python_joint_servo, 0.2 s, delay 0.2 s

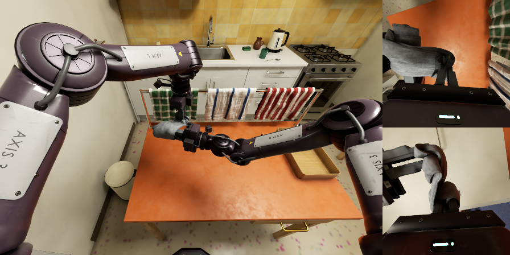R joints 91 25 -140 93 50 5 -173, 536 88 1164, 31 95 0, -13 4 -99, 11. L joints 115 -5 -134 55 -65 46 42, 614 38 1175, -1 0 -100, 95 -31 -1, 6. Torso joints 892. Base. Head 0 46. Camera 139 -1 1604, 69 0 -72, 0 -100 0
right.servo_j([1.595, 0.438, -2.445, 1.618, 0.864, 0.092, -3.022])
right.gripper.move(0.011)
left.servo_j([2.009, -0.087, -2.339, 0.953, -1.141, 0.810, 0.729])
left.gripper.move(0.006)
torso.move(0.892)
base.move(0.000, 0.000, 0.000)
head.move(0.000, 0.800)

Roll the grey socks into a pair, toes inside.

right.servo_j([1.595, 0.436, -2.446, 1.620, 0.867, 0.091, -3.028])
right.gripper.move(0.013)
left.servo_j([1.976, -0.050, -2.278, 0.981, -1.167, 0.728, 0.719])
left.gripper.move(0.000)
torso.move(0.893)
